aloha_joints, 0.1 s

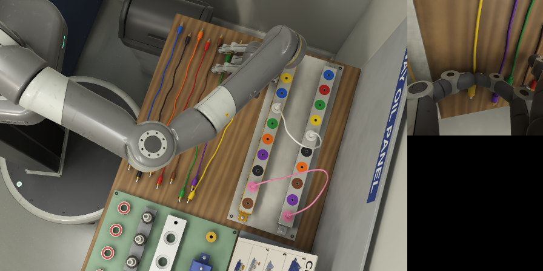R joints 29 103 87 79 125 -106 96, 623 162 1, -22 12 -97, -95 21 24, 0, tips 0 -12 158, 30 94 176, 0 6 162, -30 95 176. Torso joints 871. Base. Camera 543 -364 1408, -2 23 -97, 99 10 0
[0.509, 1.805, 1.513, 1.378, 2.182, -1.846, 1.674, 0.00, 0.000, -0.012, 0.158, 0.030, 0.094, 0.176, 0.000, 0.006, 0.162, -0.030, 0.095, 0.176, 0.871, 0.000, 0.000, 0.000]

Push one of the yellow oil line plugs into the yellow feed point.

[0.508, 1.805, 1.513, 1.376, 2.182, -1.845, 1.673, 0.00, 0.000, -0.007, 0.155, 0.030, 0.094, 0.176, 0.000, -0.004, 0.156, -0.030, 0.094, 0.177, 0.871, 0.000, 0.000, 0.000]
